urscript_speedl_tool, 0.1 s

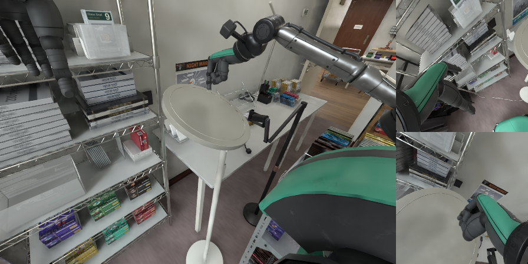R 48 185 534, -25 97 3, -51 -16 85, 0, tips 21 44 80, 17 48 124, 6 44 74, -10 40 66, -22 39 60. L -204 84 255, 0 100 0, 66 0 -76, 96, tips 15 12 123, 21 -106 124, 4 -106 125, -13 -107 122, -28 -104 102. Camera 1375, 3 57 82, 100 -5 0

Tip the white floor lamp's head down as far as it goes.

speedl(in_tool([-0.009, 0.074, 0.050, -0.06, 0.05, 0.06]), a=5) # right
rq_move(255) # right
set_thumb([0.000, 0.000, 0.000]) # right
set_index([0.000, 0.000, 0.000]) # right
set_middle([0.000, 0.000, 0.000]) # right
set_ring([0.000, 0.000, 0.000]) # right
set_little([0.000, 0.000, 0.000]) # right
speedl(in_tool([0.002, -0.003, 0.003, 0.00, 0.00, 0.00]), a=5) # left
rq_move(0) # left
set_thumb([0.000, 0.000, 0.000]) # left
set_index([0.000, 0.000, 0.000]) # left
set_middle([0.000, 0.000, 0.000]) # left
set_ring([0.000, 0.000, 0.000]) # left
set_little([0.000, 0.000, 0.000]) # left
